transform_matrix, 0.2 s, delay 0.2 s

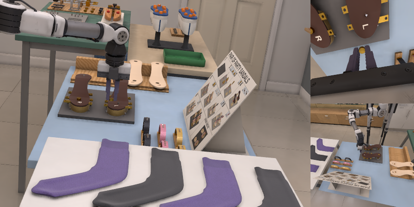R 678 -185 90, 0 0 -100, 100 0 0, 15. Base. Camera 703 -1860 687, 7 94 -34, 99 -3 12
matrix: 0.004 1.000 0.005 0.678 1.000 -0.004 -0.004 -0.185 -0.004 0.005 -1.000 0.090; gripper: 0.015
base: 0.000 0.000 0.000

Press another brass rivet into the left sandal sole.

matrix: 0.004 1.000 0.006 0.702 1.000 -0.004 -0.002 -0.121 -0.002 0.006 -1.000 0.074; gripper: 0.007
